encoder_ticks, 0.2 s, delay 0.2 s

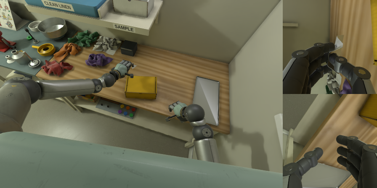R joints -16 4 -10 119 -15 -78 -10, 447 -145 135, 40 11 -91, 73 56 39, 25, tips 0 -22 145, 23 21 146, 0 21 146, -23 21 147. L joints 52 41 -98 78 22 -18 75, 725 182 180, 88 -31 -37, -35 12 -93, 0, tips 0 6 144, 23 -1 144, 0 -6 147, -23 1 144. Torso joints 927. Base. Head 8 59. Camera 123 12 838, 51 7 -86, 15 -99 0
1868,2093,1939,3403,1882,1163,1936,25,0,-22,145,23,21,146,0,21,146,-23,21,147,2641,2518,936,2938,2302,1842,2900,0,0,6,144,23,-1,144,0,-6,147,-23,1,144,927,0,0,2048,2144,2718

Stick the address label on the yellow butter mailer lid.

1868,2094,1939,3401,1882,1164,1937,26,0,-23,145,23,21,147,0,21,146,-23,21,147,2605,2492,932,3101,2397,1593,2814,0,0,-1,141,23,-1,144,0,7,141,-23,1,144,928,0,0,2048,2144,2718
